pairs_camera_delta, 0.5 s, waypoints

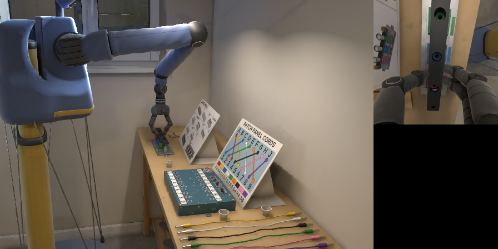R -159 45 2142, -2 97 26, -97 4 -24, 28, tips 0 -26 176, 15 24 178, -15 24 178. Base. Camera 1566, 2 -96 -27

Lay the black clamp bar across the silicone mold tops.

position x=+0 y=+5 z=+1 grip=-15 thumb thumb_x=+0 thumb_y=+23 thumb_z=-10 index index_x=+0 index_y=-18 index_z=-7 middle middle_x=+0 middle_y=-20 middle_z=-7
